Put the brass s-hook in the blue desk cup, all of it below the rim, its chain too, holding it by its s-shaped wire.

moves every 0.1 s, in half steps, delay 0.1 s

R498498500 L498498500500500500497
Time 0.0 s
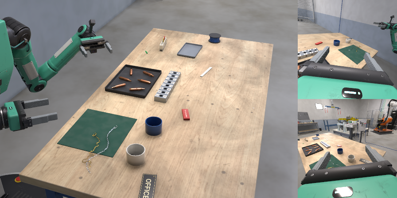C533 R428654473590507543544484412110e319719424 L444680622540506408408498460110e353733652

L498498492502500500500
L499498480508502500493
L500496459516506500500
L502496438525510502492
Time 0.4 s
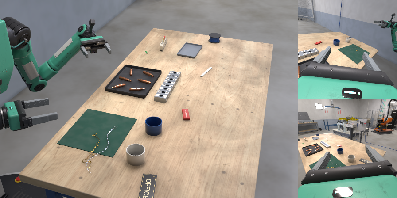C533 R428654473590507543544484412110e320718424 L445680618538512408408500462100e354732654

L502496423532512503500
L502494415533512502492e555464550
L502494413535512502500e568458552
L503494411535512502492
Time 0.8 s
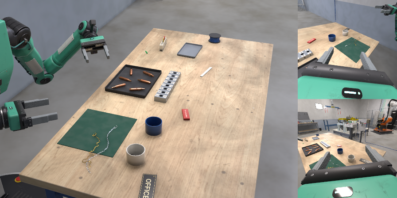C533 R428654473590507543544484412110e320719424 L445679601529534411404507471084e364725664

L503496411535514502500
L503498411535514502492
L504502413535512502500
L502504413535512502492e621396541
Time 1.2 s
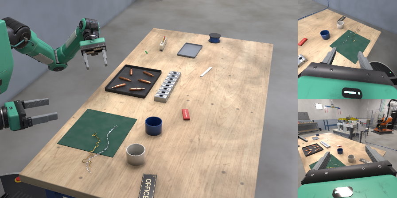C533 R428654473590507543544484412110e320719424 L446679582520556420402511483068e385709676

L501506419531512501500
L502508432527510500500
L501510442523508501492
L500512449521508501500
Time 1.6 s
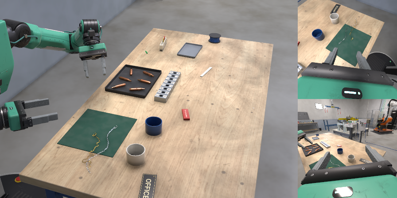C533 R428654473590507543544484412110e320719424 L447682567514572432401513494052e407686680

L503514454521506501500e579480452
L503514454519506502500e575538420
L502518450521508501492e575558400
L502528440527510502500e580546386
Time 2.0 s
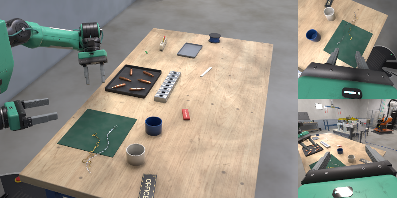C533 R428655473590507543544484412110e320719424 L447686557510582443401513501044e423688666

L502538432532512503492e580532378
L500548430533512502500
L499556436535512502500
L501564444535512502500
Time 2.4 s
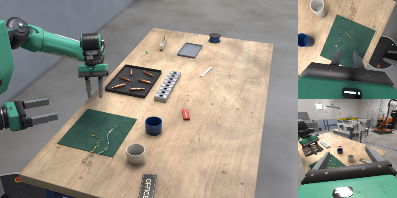C533 R428654473590507543544484412110e320719424 L448696543504593464401510513036e437694642

L501568452533512502500e535496422
L499572461533514502500e532486437
L499570469531512501500e525490443
L499564478527510502500e519490452
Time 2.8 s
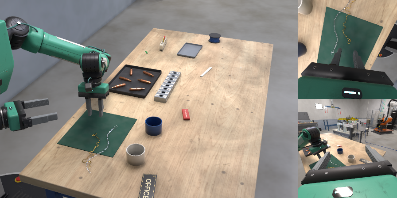C533 R428655473590507543544484412110e320719424 L448711534501599488403504524036e443693627

L501550485521508501500e517484467
L501534494515506501500e511488479
L497520497508502500500
L498506499
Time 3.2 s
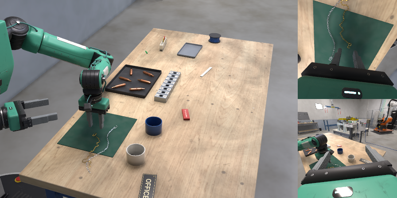C533 R428654473590507543544484412110e320719424 L448720532500600500404500528036e445691622

hold
hold
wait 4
L494510499500500500492
L490524500500500500486
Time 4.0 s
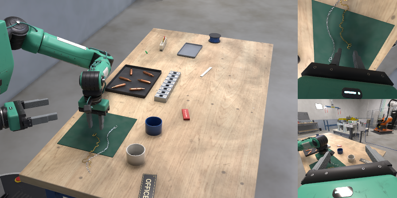C533 R428654473590507543544484412110e320719424 L448720532500600500404500528036e445691622

L489532498
L492532500
L496524499
L496514501
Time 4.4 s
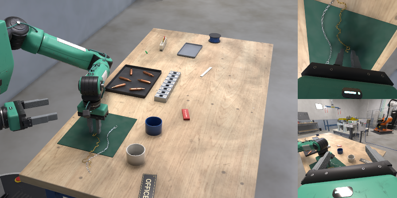C533 R428654473590507543544484412110e320719424 L446727532500600500404500528022e443694622

L498506500
hold
hold
hold
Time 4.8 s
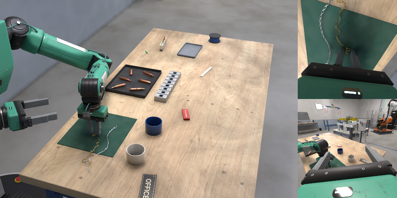C533 R428654473590507543544484412110e320719424 L446727532500600500404500528022e443694622

L498506500502500500497
hold
L499506502500500500497
hold
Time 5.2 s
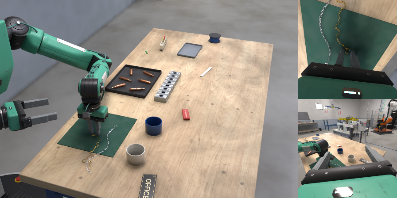C533 R428654473590507543544484412110e320719424 L446727532500600500404500528017e443694622

L499506502500500500497
hold
L498506500502500500497
hold
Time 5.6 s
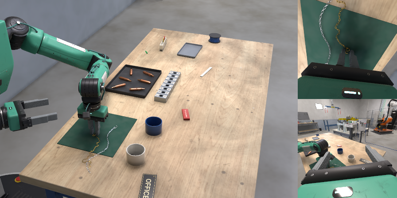C533 R428654473590507543544484412110e320719424 L446727532500600500404500528011e443694622

L498506500500500500497
hold
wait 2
L499496502
L498484500500500498500
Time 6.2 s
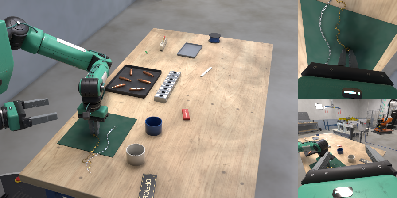C533 R428654473590507543544484412110e320719424 L446727531500600500404500528010e443694622

L499460494497502495500
L497438488491504490500
R496498501 L500418475486504483500e519470485
L501408463482506478500e523464476
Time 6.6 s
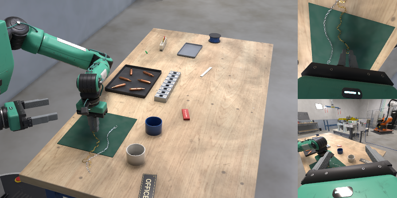C533 R428654473590507543544484412110e320719424 L446718530505600495405506530010e446691621

L502400448479508474500
L500398440477510475500
L501398434477510473500
L502398432477510473500
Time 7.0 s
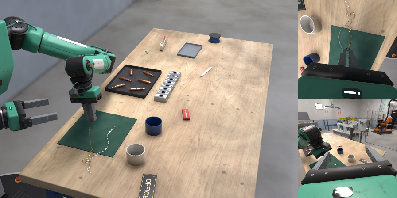C533 R428654473590507543544484412110e320719424 L447698519521595479409527533010e450683612

L502398432475510473500e518458448
L503398436475508473500e515458453
L501402446477508475500e513460458
L500410457480508478500e510464465
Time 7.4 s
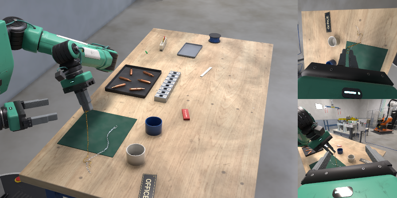C533 R428654473590507543544484412110e319718424 L447677504537585462419550531010e454675601

L501424469486506483500e508468473
L499438480491504488500e507470480
L500448490
L499450496498500499500
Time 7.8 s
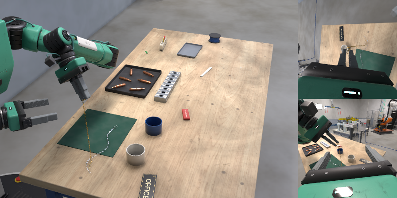C533 R428655473590507543544484412110e319719424 L447662498544576453426561529010e455668596

L502450501
L508446508
L519438518
L529428526
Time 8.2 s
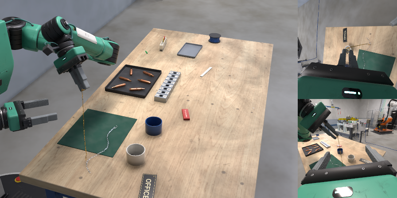C533 R428654473590507543544484412110e319718424 L449651499544576453426561529010e456661594

L539434534e507460527
L551442541
L561460549
L569478555
